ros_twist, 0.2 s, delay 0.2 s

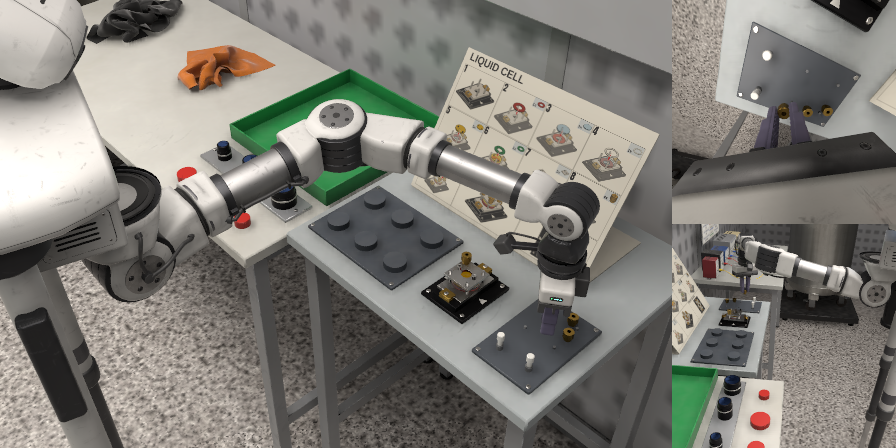R 811 -238 81, 0 0 -100, 63 77 0, 16. Base. Camera 188 -878 1006, 30 70 -64, 91 -42 -4

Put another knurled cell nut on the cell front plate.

twist: {linear: {x: -0.032, y: 0.089, z: 0.010}, angular: {x: -0.01, y: -0.01, z: 1.45}}
gripper: {position: 0.000}
cmd_vel: {linear: {x: 0.000, y: 0.000}, angular: {z: 0.00}}
